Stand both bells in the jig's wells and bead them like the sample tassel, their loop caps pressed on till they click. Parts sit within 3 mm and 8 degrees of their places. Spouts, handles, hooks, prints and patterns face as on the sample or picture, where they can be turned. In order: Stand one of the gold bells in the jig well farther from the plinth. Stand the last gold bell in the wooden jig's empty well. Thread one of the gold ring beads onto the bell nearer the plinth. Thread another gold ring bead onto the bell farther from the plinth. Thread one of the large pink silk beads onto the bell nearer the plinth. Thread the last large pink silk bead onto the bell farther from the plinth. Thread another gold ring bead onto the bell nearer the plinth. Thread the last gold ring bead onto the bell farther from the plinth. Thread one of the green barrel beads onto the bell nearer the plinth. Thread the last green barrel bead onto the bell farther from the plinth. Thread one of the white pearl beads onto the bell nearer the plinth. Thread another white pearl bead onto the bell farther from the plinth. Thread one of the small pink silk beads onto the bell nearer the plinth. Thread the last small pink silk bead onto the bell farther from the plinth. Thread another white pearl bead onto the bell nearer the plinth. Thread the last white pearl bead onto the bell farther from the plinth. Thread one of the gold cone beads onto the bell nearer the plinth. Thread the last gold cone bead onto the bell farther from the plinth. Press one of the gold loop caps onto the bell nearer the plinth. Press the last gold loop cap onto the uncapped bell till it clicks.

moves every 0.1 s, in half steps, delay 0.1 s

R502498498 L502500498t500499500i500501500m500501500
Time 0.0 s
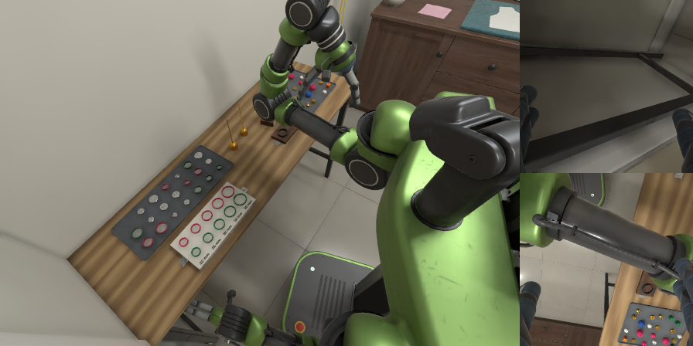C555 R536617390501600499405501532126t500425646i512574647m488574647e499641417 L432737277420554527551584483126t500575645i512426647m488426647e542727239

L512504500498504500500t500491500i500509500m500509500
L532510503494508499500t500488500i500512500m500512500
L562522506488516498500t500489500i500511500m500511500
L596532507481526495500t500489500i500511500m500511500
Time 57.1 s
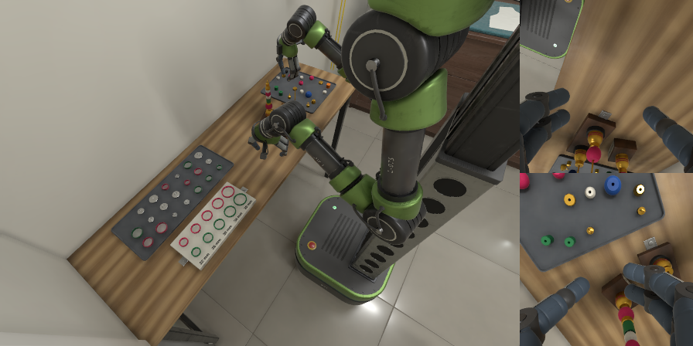C555 R516663484500600499556499417033t500475646i512525647m488525647e594644433 L495673394506596527403500524071t500545645i512457646m488457647e565640313

R523574623502518500500
R523574623502518500500
R521574621502518500500
R521574621502516500500
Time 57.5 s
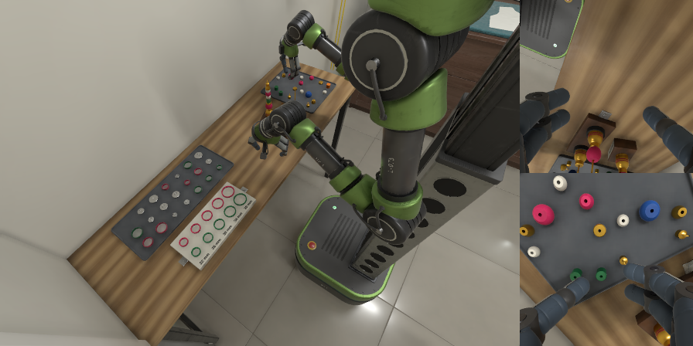C555 R519675503500600499548499412033t500475646i512525647m488525647e593643437 L495673394506596527403500524071t500545645i512457646m488457647e565640313

R521574621502516500500
R522570615502516500500
R517558598502514500500
R514544575502512502500
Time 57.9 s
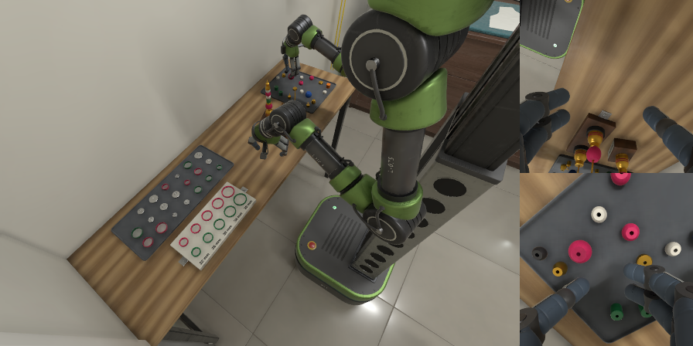C555 R522686522501600499540499408033t500475646i512525647m488525647e589642444 L495673394506596527403500524071t500545645i512457646m488457647e565640313

R509528546
hold
hold
hold
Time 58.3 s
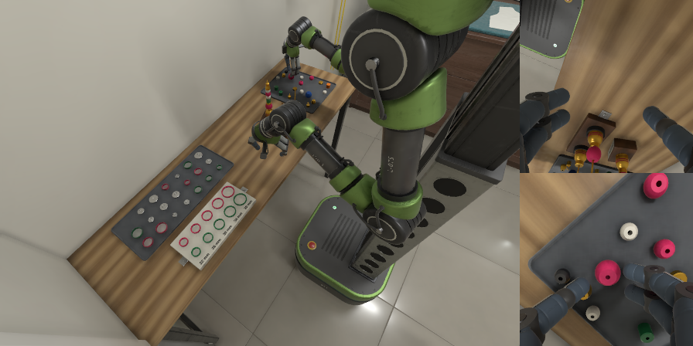C555 R523691529500600500536500407033t500475646i512525647m488525647e587640449 L495673395506596527403500524071t500545645i512457646m488457647e565640313

hold
R500508498
R500518498
R503526496
R502526498t500505500i500496500m500496500
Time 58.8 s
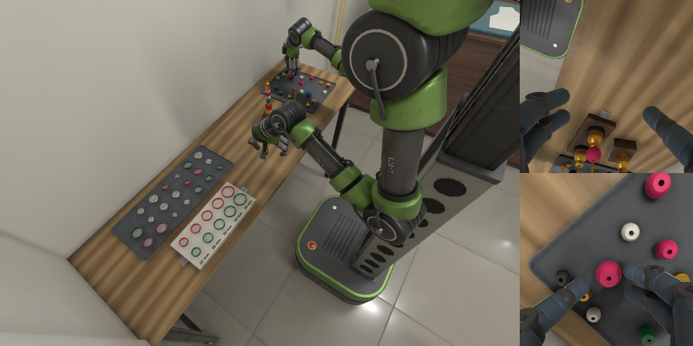C555 R523692529500600500536500407033t500475646i512525647m488525647e587640449 L495673394506596527403500524071t500545645i512457646m488457647e565640313

R502520498t500506500i500495500m500495500
R502512498t500506500i500495500m500495500
Rt500506500i500495500m500495500
R500502498i500495500m500495500
